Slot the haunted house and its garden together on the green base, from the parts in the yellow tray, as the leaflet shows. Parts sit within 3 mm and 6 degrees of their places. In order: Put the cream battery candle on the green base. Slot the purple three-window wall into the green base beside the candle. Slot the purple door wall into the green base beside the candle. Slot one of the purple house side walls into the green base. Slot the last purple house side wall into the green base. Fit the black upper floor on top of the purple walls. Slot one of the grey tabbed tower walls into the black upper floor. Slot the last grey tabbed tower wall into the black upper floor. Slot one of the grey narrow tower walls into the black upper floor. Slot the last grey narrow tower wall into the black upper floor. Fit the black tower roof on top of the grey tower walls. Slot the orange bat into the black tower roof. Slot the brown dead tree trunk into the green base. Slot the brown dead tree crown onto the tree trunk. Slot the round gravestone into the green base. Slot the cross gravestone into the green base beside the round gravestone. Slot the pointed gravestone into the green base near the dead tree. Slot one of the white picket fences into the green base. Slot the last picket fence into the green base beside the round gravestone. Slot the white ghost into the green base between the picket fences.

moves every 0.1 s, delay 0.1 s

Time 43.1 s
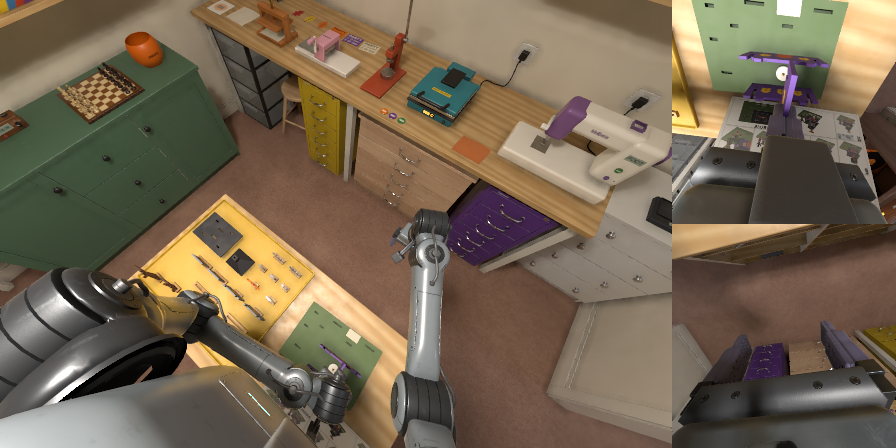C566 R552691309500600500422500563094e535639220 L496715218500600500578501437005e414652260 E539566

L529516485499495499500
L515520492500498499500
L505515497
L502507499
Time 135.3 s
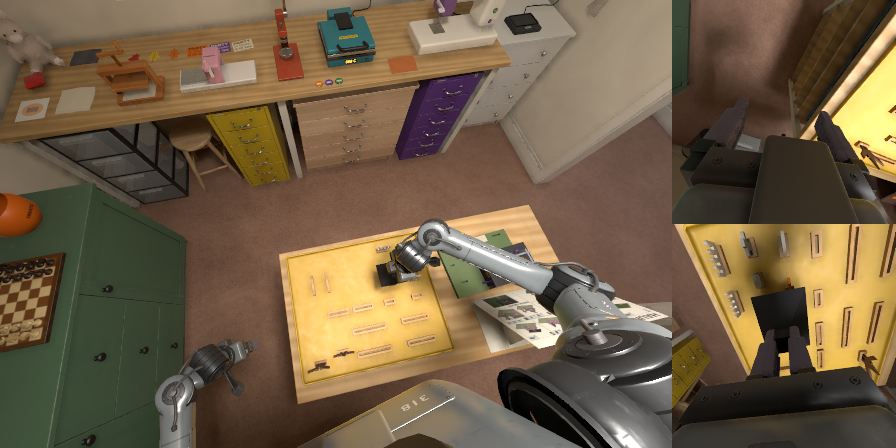C569 R549714288500600500521500402017e614629260 L419727224500600500589500545093e434642147 E477569

R553488505499499500500
R553489506
R553489506500499500500
R553489505
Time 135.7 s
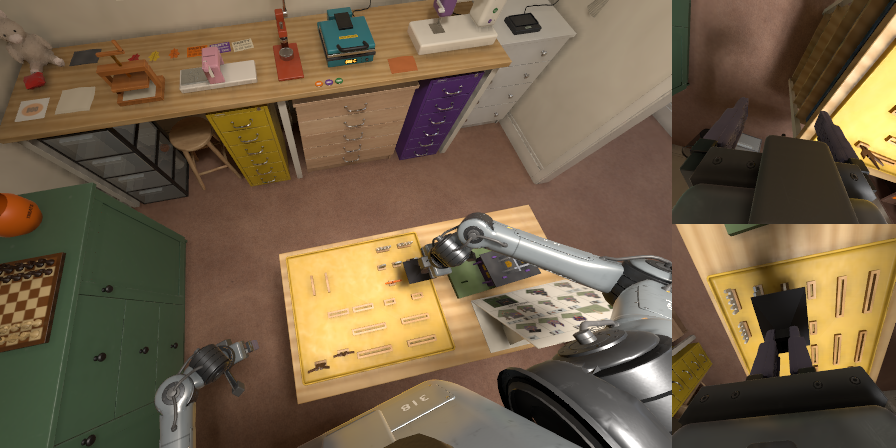C569 R576708290500600500522500403017e635604259 L419727224500600500589500545093e434642147 E477569

R553489505
R553489505500499500500
R553489505
R552489506500499500500
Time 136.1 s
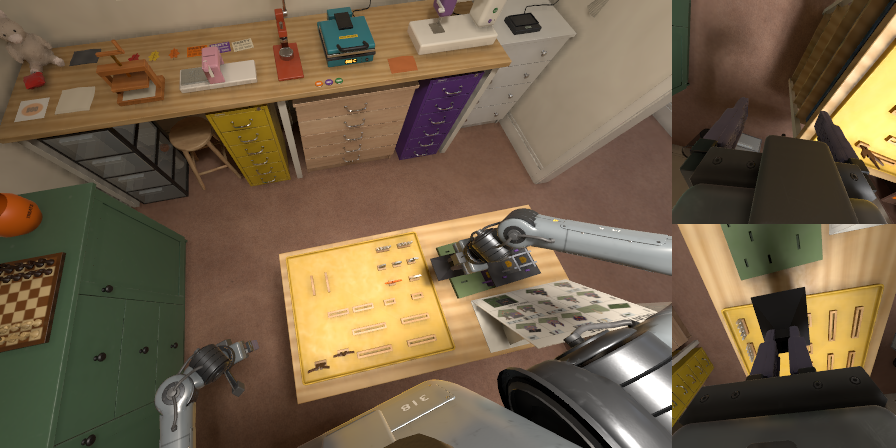C569 R599703292500600500523500403017e641577266 L419727224500600500589500545093e434642147 E477569

R552488506
R553488505500499500500
R554488506
R553489505500499500500
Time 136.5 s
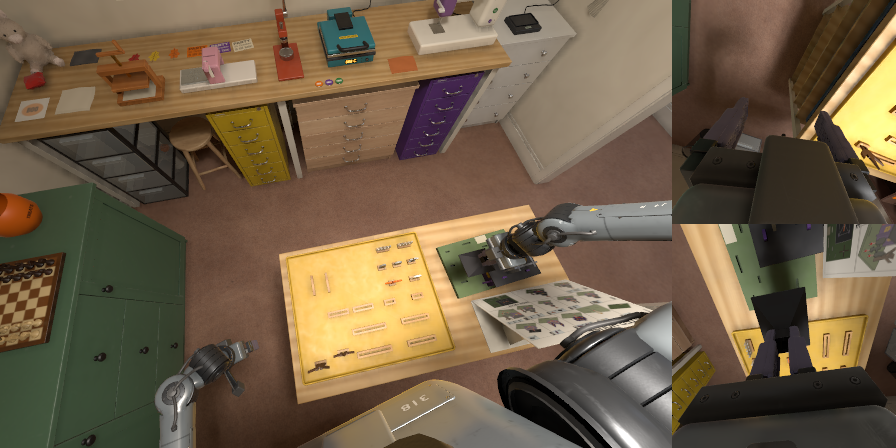C569 R619699295500600500525500403017e637560274 L419727224500600500589500545093e434642147 E477569

R553490505
R554492505
R554495505501499499500
R553501505
